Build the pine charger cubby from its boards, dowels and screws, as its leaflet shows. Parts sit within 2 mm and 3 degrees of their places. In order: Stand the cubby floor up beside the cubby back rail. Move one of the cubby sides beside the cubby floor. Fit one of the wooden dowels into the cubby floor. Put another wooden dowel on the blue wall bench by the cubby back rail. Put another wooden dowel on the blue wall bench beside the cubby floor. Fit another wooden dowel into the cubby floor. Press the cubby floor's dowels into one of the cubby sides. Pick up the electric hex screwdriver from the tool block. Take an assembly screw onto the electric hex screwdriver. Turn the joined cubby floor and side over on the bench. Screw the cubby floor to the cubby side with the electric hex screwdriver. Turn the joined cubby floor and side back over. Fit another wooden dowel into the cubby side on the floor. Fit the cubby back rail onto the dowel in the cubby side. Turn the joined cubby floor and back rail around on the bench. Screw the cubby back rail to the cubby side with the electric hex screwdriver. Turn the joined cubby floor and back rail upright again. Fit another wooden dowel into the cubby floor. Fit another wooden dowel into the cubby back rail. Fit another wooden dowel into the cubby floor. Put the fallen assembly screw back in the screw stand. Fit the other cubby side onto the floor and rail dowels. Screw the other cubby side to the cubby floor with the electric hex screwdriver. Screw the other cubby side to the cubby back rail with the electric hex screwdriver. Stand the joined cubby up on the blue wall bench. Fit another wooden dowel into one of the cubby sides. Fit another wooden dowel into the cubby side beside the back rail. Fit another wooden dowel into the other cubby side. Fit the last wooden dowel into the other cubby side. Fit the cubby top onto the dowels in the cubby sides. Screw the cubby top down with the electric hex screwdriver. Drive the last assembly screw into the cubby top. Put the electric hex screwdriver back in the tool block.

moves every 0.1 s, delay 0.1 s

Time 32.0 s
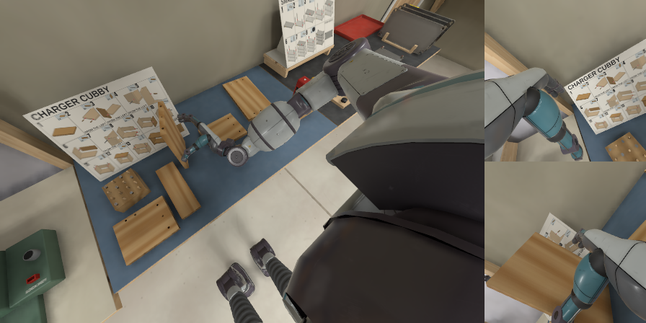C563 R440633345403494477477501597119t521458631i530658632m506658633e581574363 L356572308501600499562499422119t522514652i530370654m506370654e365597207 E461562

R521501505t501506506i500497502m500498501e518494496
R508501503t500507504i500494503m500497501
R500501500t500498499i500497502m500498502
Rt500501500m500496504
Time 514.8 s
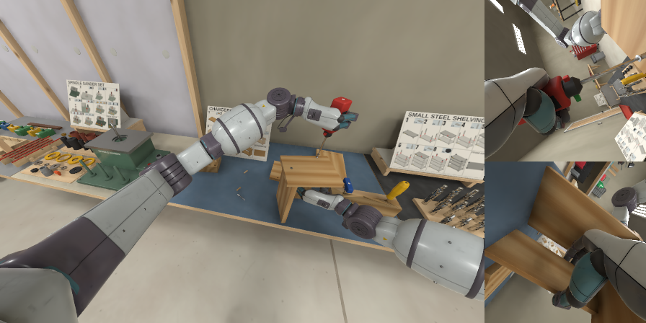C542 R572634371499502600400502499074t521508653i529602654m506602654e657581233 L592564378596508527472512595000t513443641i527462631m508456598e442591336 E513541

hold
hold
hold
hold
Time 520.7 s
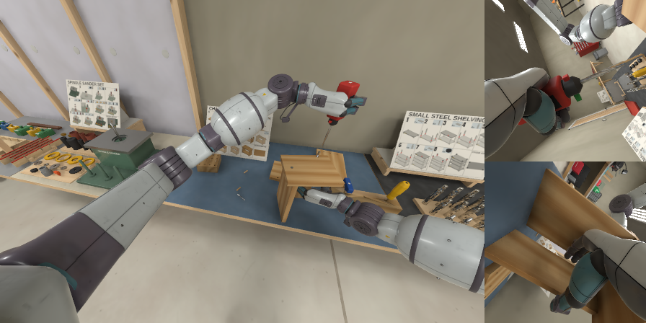C542 R573633371494502600400502494098t521498653i530616655m506616655e657577235 L592551378596505529471512595000t514443641i527462631m508456598e442586337 E513541

hold
Rt500501500
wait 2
R501500490
R502500480
R502500471500501500500
R501499466
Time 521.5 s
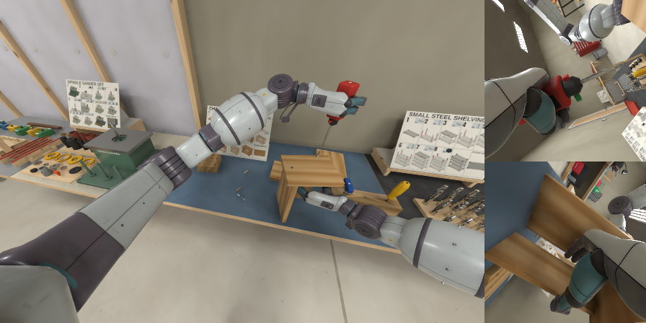C542 R573633367494502600400502494097t521499653i530616655m506616655e658577231 L592551378596505529471513595000t514443641i527462631m508456598e442586337 E513541

R499500459500502500500
R498498455501504501500
R496499452501504501500
R496499452501504500500
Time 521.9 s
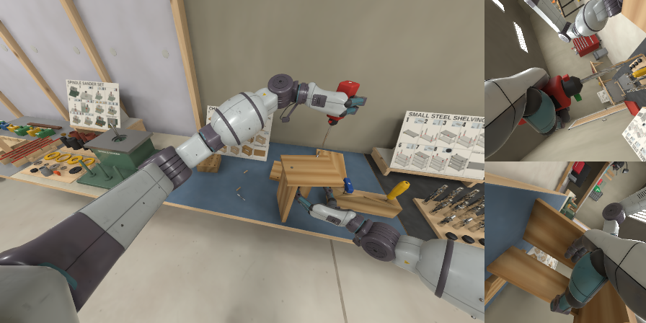C542 R573633351497502600400502497097t521499653i530616655m506616655e661576218 L592551378596505529471512595000t514443641i527462631m508456598e442586337 E513541

R496498452501505500500
R496499455501505500500
R497500471
R499499489
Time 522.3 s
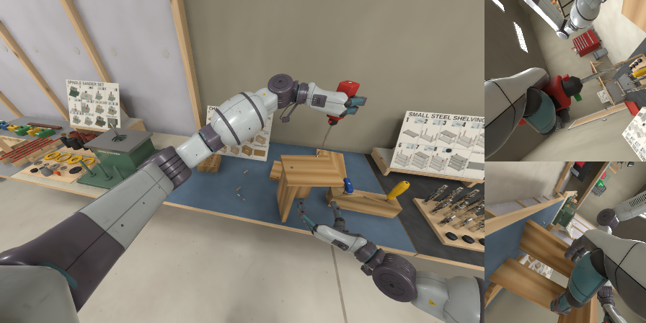C542 R571632332504502600400502504097t521499653i530616655m506616655e663574204 L592551378596505529471512595000t514443641i527462631m508456598e442586338 E513541

hold
hold
hold
hold
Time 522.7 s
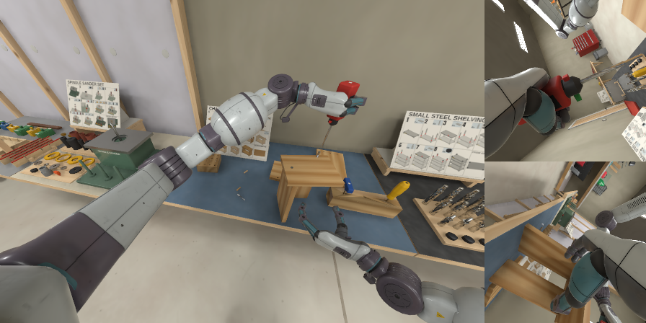C542 R571632329504501600400502504097t521499653i530616655m506616655e663573202 L592551378596505529471513595000t514443641i527462631m508456598e442586337 E513541

L487495497
L473493495500501501500
R499500500 L459498494
L453507492500502500500
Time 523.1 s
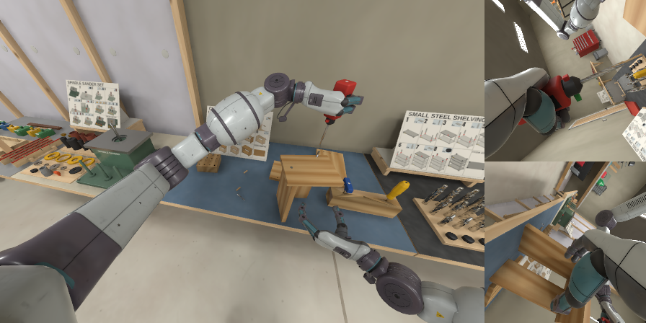C542 R571632329504501600400501504097t521499653i530616655m506616655e662573202 L587550377596505529471512595000t514443641i527462631m508456598e437586337 E513541

L451513492500503500500
L452513492
L452512492499503501500
L451513491499503501500
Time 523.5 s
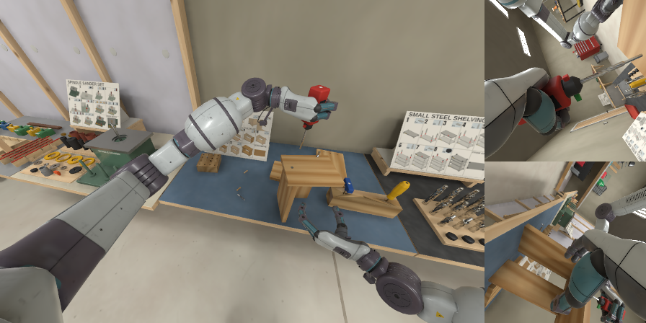C542 R571632329504501600400502504097t521499653i530616655m506616655e663573202 L568554373596505527473512596000t514443641i527462631m508456598e421591333 E513541

L451513491500503500500
L454512492500503500500
L471507495
L489502498
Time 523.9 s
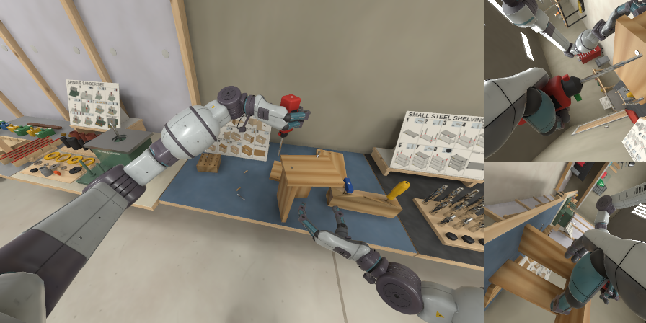C542 R571632329504501600400502504097t521499653i530616655m506616655e663573202 L549559370597504523476512596000t514443641i527462631m508456598e405596326 E513541

hold
hold
hold
hold
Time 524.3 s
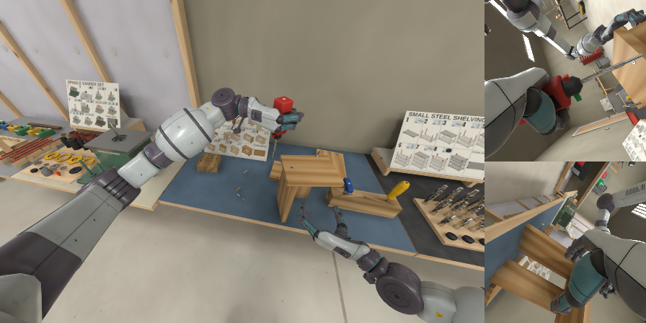C542 R571632329504501600400502504097t521499653i530616655m506616655e663573202 L546560369597505523477512597000t514443641i527462631m508456598e402596325 E513541

hold
L499499500
hold
hold
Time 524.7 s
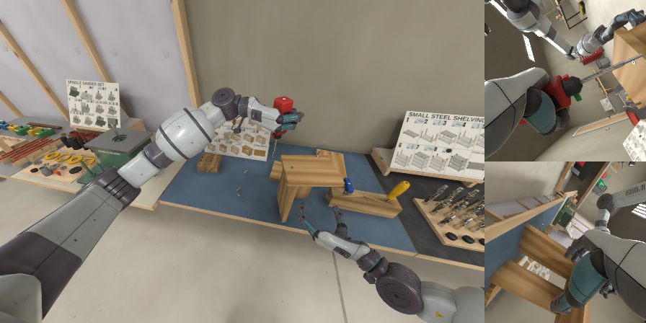C542 R571632329504501600400502504097t521499653i530616655m506616655e663573202 L546560369597504522477512597000t514443641i527462631m508456598e403596325 E513541

hold
R497489499507500496500t500504500i500499500m500498500
R495478499514500492500t500507500i500496500m500495500
R494472499517500490500
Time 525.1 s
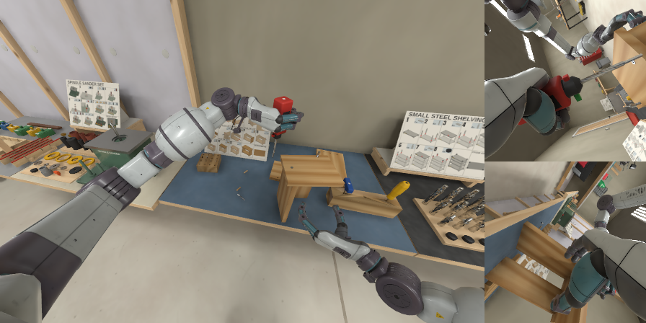C542 R570629329504495600400505504094t521501653i530616655m506615655e663574202 L546560369597504522477512597000t514443641i527462631m508456598e403596325 E513541

R495472499517500490500t500506500i500496500m500495500
R494472498517500490500t500506500i500496500m500495500
R494472499518500489500t500506500i500495500m500495500e500499503
R494472499518500489500t500505500i500495500m499495500e500498505
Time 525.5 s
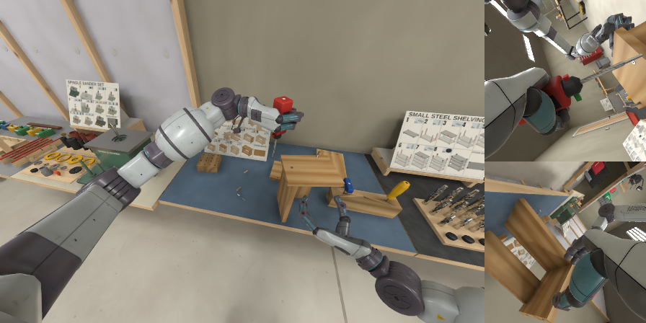C542 R567617329501471596402518506081t521509653i530611655m506609655e663574201 L546560369597504522477512597000t514443641i527462631m508456598e403596325 E513541

R495472500518500490500t500505500i500495500m499495500
R494473500517500490500t500505500i500495500m500495500
R494472500517500490500t500504500i500495500m500495500
R495471500517500490500t500504500i500495500m500495500
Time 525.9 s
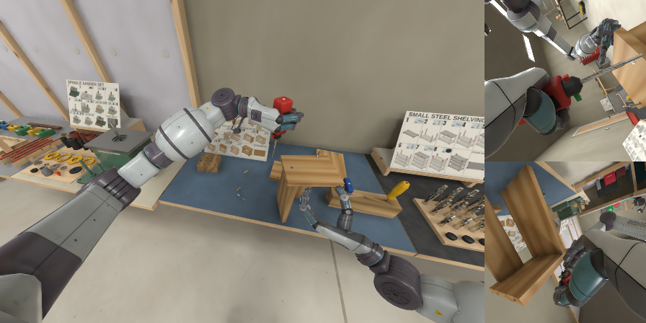C542 R565604328494449586406531512069t521515653i530604655m506603655e663573203 L546560369597504522477513597000t514443641i527462631m508456598e403596325 E513541

R495471500517500490500t500504500i500495500m500495500
R495471500517500490500t500504500i500495500m500495500
R494472500517500490500t500503500i500495500m500495500
R495472501518500490500t500503500i500495500m500495500
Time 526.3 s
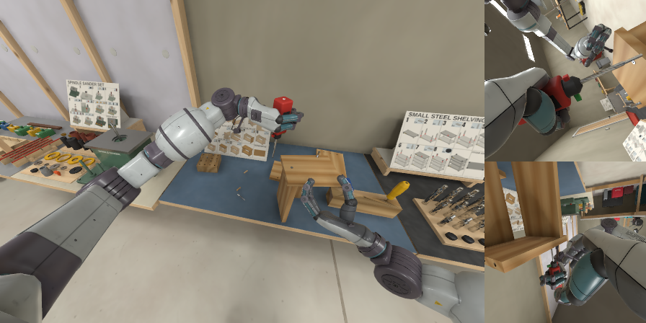C542 R562592328485432571411541520058t521519653i530598655m506597655e663573204 L546560369597504522477512597000t514443641i527462631m508456598e403596325 E513541

R495472501518500490500t500503500i500495500m500495500
R495472502517500490500t500503500i500495500m500495500
R495474503517500489500t500504500i500495500m500495500
R496478505517500489500i500495500m500495500
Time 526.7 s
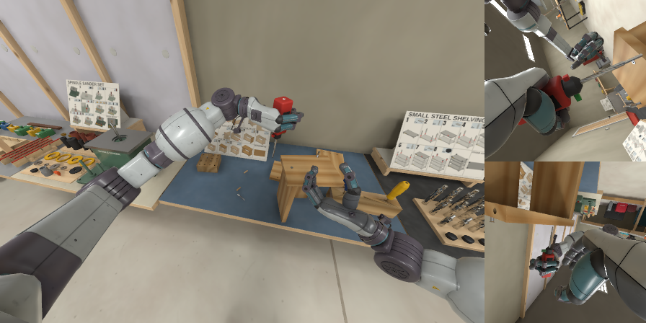C542 R559580328474419553418547531049t521522653i530592655m506590655e663573207 L546560369597504522477512597000t514443641i527462631m508456598e403596325 E513541

R497481507517500490500t500504500i500495500m500495500
R497484509517500490500t500503500i500495500m500495500
R497486511517500490500t500504500i500495500m500495500
R497489513517500490500t500504500i500495500m500495500e498500521
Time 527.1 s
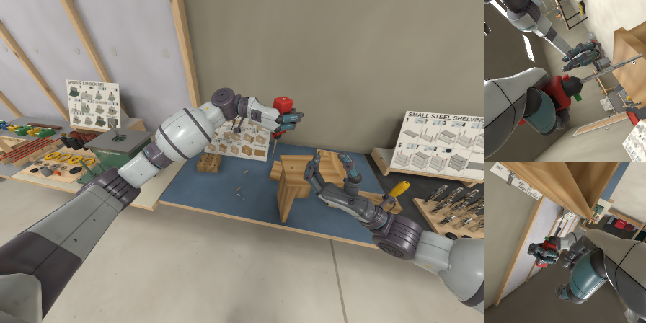C542 R557572331460414533425551543039t521526653i529586655m506584655e663573212 L546560369597504522477512597000t514443641i527462631m508456598e403596325 E513541

R498490514517499490500t500504500i500495500m500495500e497500522
R498492516517499490500t500504500i500494500m500495500e497500522
R498494517517500490500t500504500i500494500m500495500e495503522
R498497518517500490500t500504500i500494500m500495500
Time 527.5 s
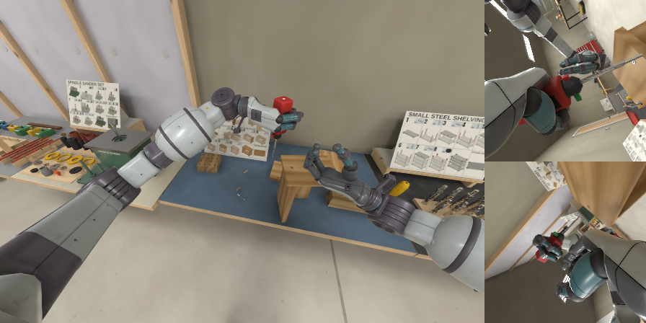C542 R556568336447416511432550554028t521531653i529579655m506578655e661573220 L546560369597504522477512597000t514443641i527462631m508456598e403596325 E513541

R499498518517500490500t500504500i500494500m500495500
R499499520517500490500t500504500i500494500m500495500e495495528
R498500521517500490500t500504500i500494500m500495500e496486531
R498501522517501489500t500504500i500494500m500494500e495481533
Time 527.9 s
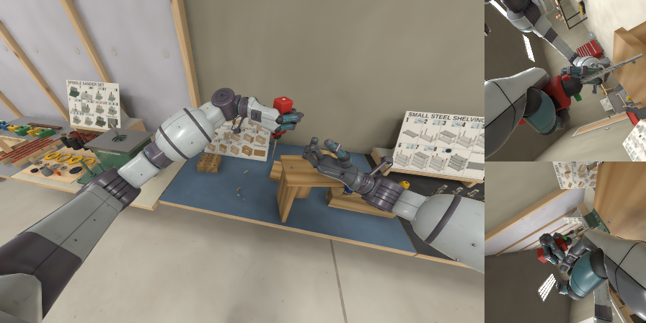C542 R555568343436424491439545565016t522535653i529572655m506572655e659574231 L546560369597504522477512597000t514443641i527462631m508456598e403596325 E513541

R499502522517501489500t500505500i500494500m500494500e494480532
R499503522517500490500t500505500i500495499m500495499e492479534
R499502522517500490500t500505500e491478533
R498502522516500490500t500505500m500498500e490476532
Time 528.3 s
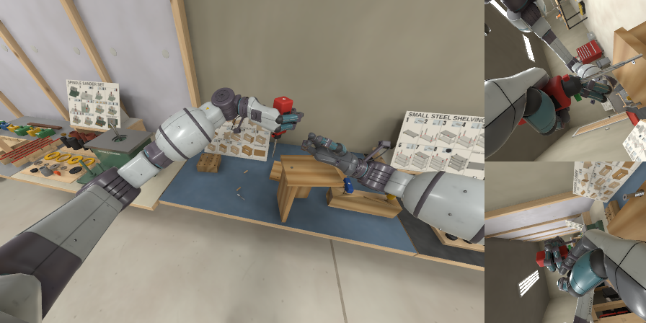C542 R555570351425439475445536575004t522541653i529565655m506565654e657566244 L546560369597504522477512597000t514443641i527462631m508456598e403596325 E513541

R498503522517500489500t500505500e489475532
R498503521517500489500t500505500e488474532
R499502521517500490500t500505500e487474530
R499501521517500490500t500505500e486473529
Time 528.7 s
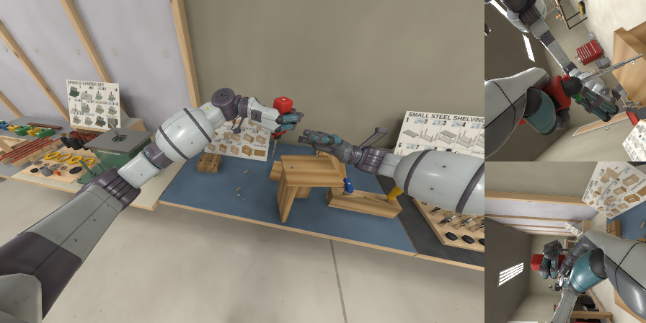C542 R554572360417458462449525582000t522546653i529565654m506564655e652556258 L546560369597504522477513597000t514443641i527462631m508456598e403596325 E513541

R498502522517500489500t500505500e484472529
R498503521517500489500t500509497i500495498m500497498e483472528
R498501521517500490500t502522491i500485494m501493496e482471526
R498502520517500490500t502516494i500488496m500495498e481472526
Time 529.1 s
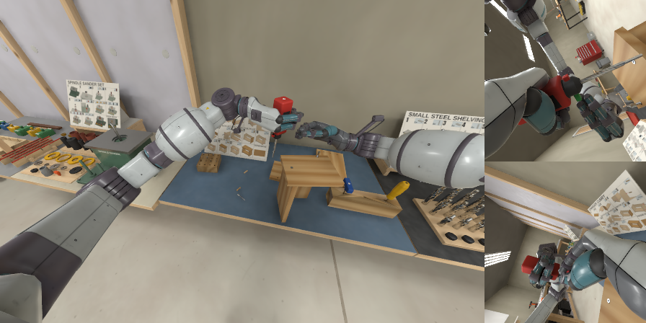C542 R553574368413482454452512587000t521551653i530565654m506563654e646545269 L546560369597504522477512597000t514443641i527462631m508456598e403597325 E513541

R497502519516500490500t501507498i499493498m500499500e481474524
R498501512510500493500t500499500i499498500m500502501e488483514
Re495492506
Ri500498499
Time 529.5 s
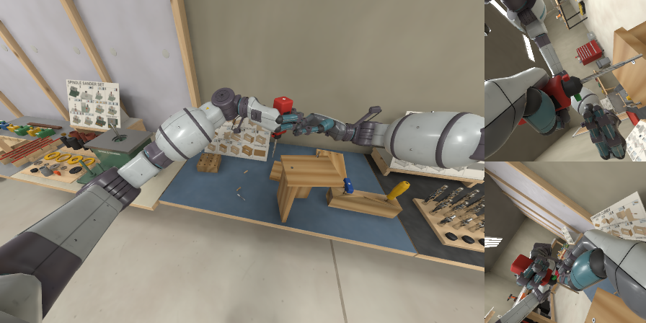C542 R553575375412500452452502588000t521550653i530565655m506562654e640535278 L546560369597504522477513597000t514443641i527462631m508456598e403596325 E513541

hold
hold
hold
R494501498
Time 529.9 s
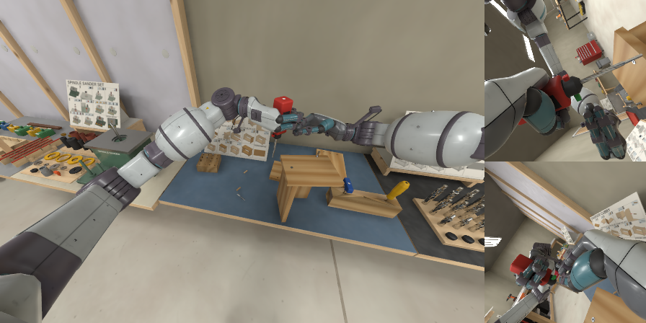C542 R553575375412500452453502588000t521549653i530564654m506563654e639534278 L546560369597504522477512597000t514443641i527462631m508456598e403596325 E513541

R490501496
R487501495
R487501494
R487501495501500500500
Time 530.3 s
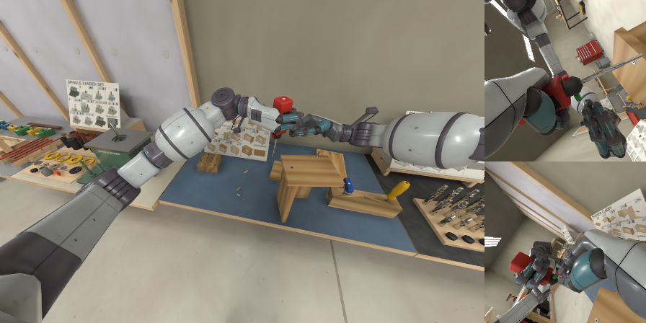C542 R549575373412500452453502588000t521549653i530564654m506563654e639534278 L546560369597504522477512597000t514443641i527462631m508456598e403596325 E513541

R488501495
R487501495
R488502495
R492501496
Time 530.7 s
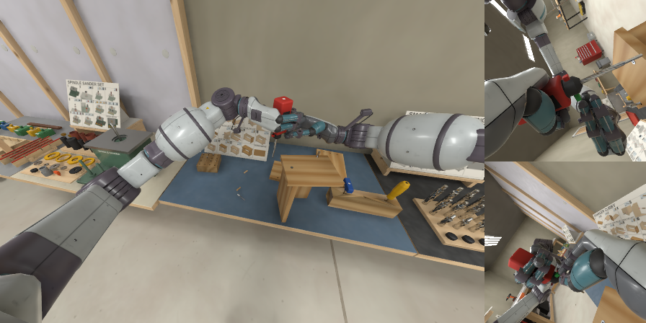C542 R543576371412500452452501588000t521549653i530564654m506563654e639534278 L546560369597504522477513597000t514443641i527462631m508456598e403596325 E513541

hold
hold
hold
R496500498
R493500497
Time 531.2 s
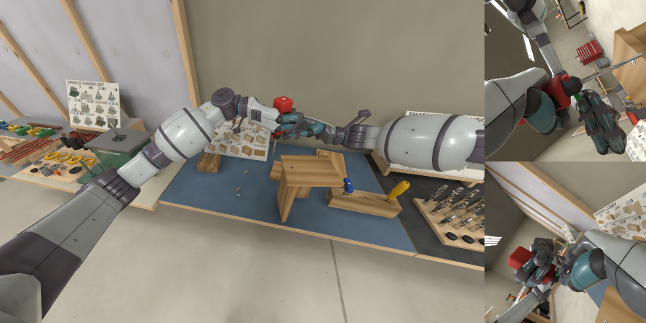C542 R542576371412500453453501588000t521549653i530564654m506563654e639534278 L545560369597505523477513596000t514443641i527462631m508456598e402596325 E513541

R491500495
R492500495
R493499495t501503499i500498499
R492499495
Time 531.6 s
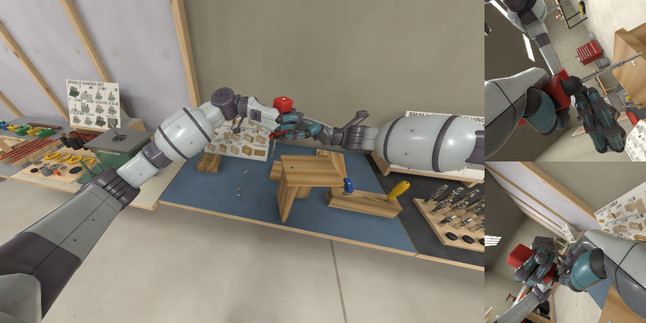C542 R540576370412500453453502588000t521549653i530564654m506563654e640534278 L545560369597505523477513596000t514443641i527462631m508456598e402596325 E513541

R493499495i500498500
R494500496
Ri500499500
Rt500502499
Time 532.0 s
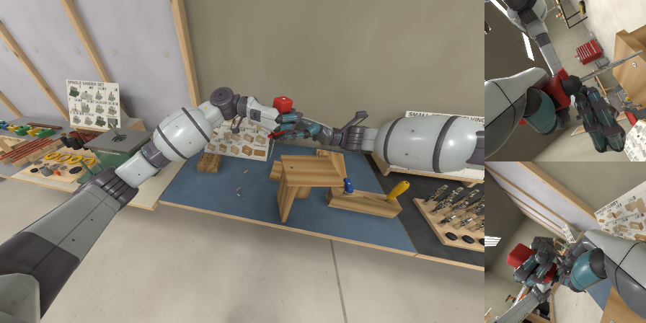C542 R539576369412500453453502588000t521549653i530563654m506563654e640535277 L545560369597506523476513596000t514443641i527462631m508456598e401596325 E513541

hold
L503500502
R496499497
R503499501
R511499505
R519499509
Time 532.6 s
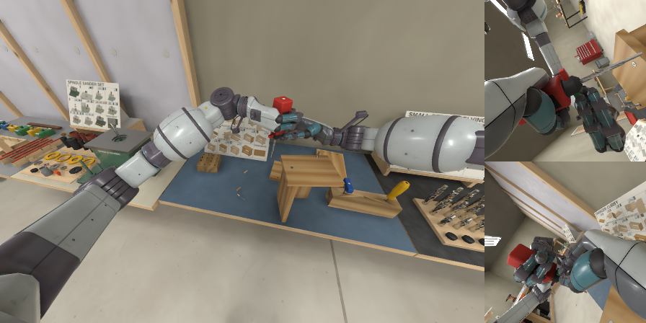C542 R540576370412500453453502588000t520549652i530564654m506563654e640535278 L545560369597506523476513596000t514443641i527462631m508456598e402596325 E513541

R525499512
R528499513
R529498513t501503500
R529498513i500498499
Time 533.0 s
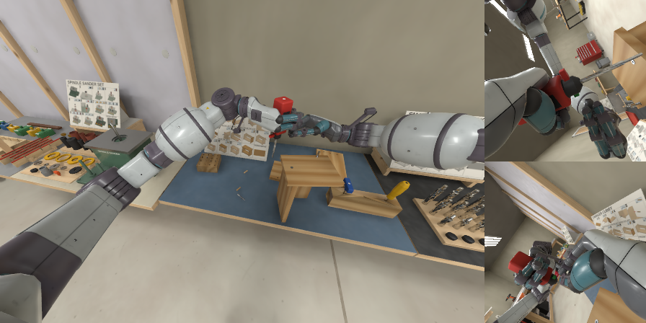C542 R550576374412500453453501588000t520549652i530564654m506563654e639535278 L546560369597505522477513597000t514443641i527462631m508456598e403596325 E513541

R528498512
R518499508
Rt501503499
R500500500
